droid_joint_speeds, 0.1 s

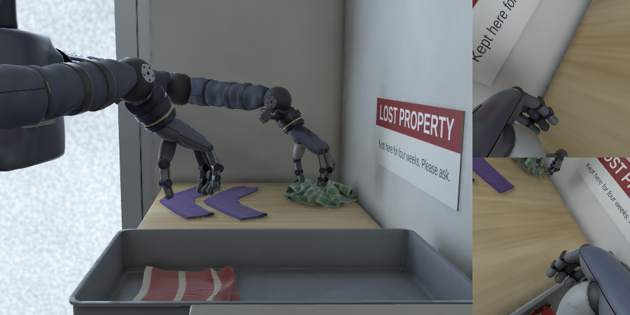R joints 82 48 -82 123 68 -62 31, 463 -77 153, 0 0 -100, 67 74 0, 52, tips 15 13 124, 21 81 125, 4 81 125, -13 81 122, -27 82 110. L joints 77 58 -82 77 80 -51 -1, 650 378 91, 0 9 -100, -94 34 3, 33, tips 15 -23 124, 21 -71 126, 4 -71 125, -12 -72 122, -28 -74 109. Torso joints 654. Base. Camera 754 -970 355, -21 96 -15, 98 22 0

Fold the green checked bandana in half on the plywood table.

[-0.01, 0.01, 0.00, -0.01, 0.01, 0.01, -0.02, 0.46, 0.000, 0.000, 0.000, 0.000, 0.000, 0.000, 0.000, 0.000, 0.000, 0.000, 0.000, 0.000, 0.000, 0.000, 0.000, 0.00, -0.02, 0.00, -0.02, -0.01, -0.01, 0.00, 0.65, 0.000, 0.000, 0.000, 0.000, 0.000, 0.000, 0.000, 0.000, 0.000, 0.000, 0.000, 0.000, 0.000, 0.000, 0.000, 0.000, 0.269, 0.003, 0.28]
